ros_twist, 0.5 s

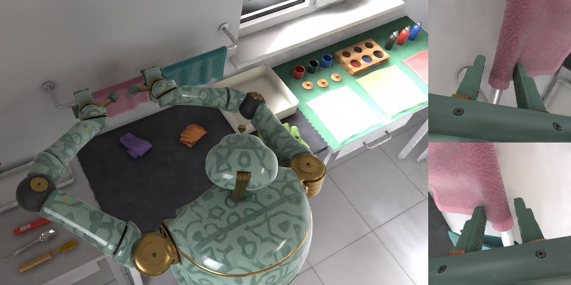R 663 -6 363, 86 0 -51, 51 -1 86, 37. L 662 222 367, 86 -2 -51, -51 1 -86, 37. Base. Camera -289 329 1451, 46 -32 -83, -49 -87 6

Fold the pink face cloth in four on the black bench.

right_twist: {linear: {x: 0.001, y: -0.001, z: 0.001}, angular: {x: 0.00, y: 0.00, z: 0.00}}
right_gripper: {position: 0.029}
left_twist: {linear: {x: 0.000, y: 0.000, z: 0.001}, angular: {x: 0.01, y: -0.01, z: 0.00}}
left_gripper: {position: 0.030}
cmd_vel: {linear: {x: 0.000, y: 0.000}, angular: {z: 0.000}}
